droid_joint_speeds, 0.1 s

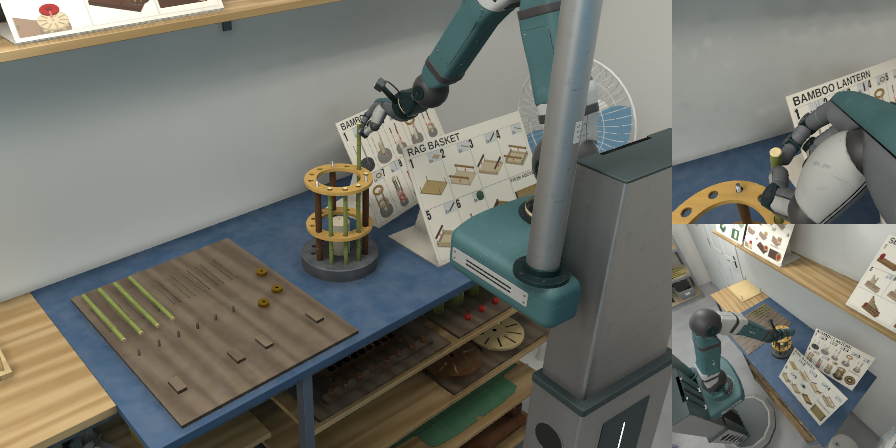R joints -6 12 134 -20 55, 573 89 1168, 39 54 -75, 82 -57 1, 0, tips 19 36 107, 20 55 108, 6 45 63. Torso joints 778. Base. Camera -671 948 1764, 74 -47 -48, -54 -84 -2

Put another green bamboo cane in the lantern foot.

[0.00, 0.05, 0.00, -0.05, 0.00, 1.00, 0.000, 0.000, 0.000, 0.000, 0.000, 0.000, 0.000, 0.000, 0.000, 0.000, 0.000, 0.000, 0.00]
